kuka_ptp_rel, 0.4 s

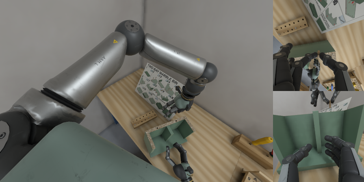R joints 6 49 -96 96 62 24 129, 330 -113 81, 76 65 2, 65 -76 -2, 36, tips 0 -28 145, 23 25 147, 0 26 147, -23 26 146. L joints 103 -2 -111 87 -69 14 -61, 490 -64 234, 0 0 -100, 50 -86 -1, 3, tips 0 11 145, 23 -78 145, 0 -10 146, -23 -78 145. Torso joints 853. Base. Camera 123 31 775, 57 28 -77, 43 -90 0

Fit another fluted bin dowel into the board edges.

R: GRIP(36.3)
L: PTP_REL {A1 -0.25, A2 -0.35, A3 0.31, A4 0.79, A5 -0.06, A6 -0.54, A7 1.11}
L: GRIP(0.0)
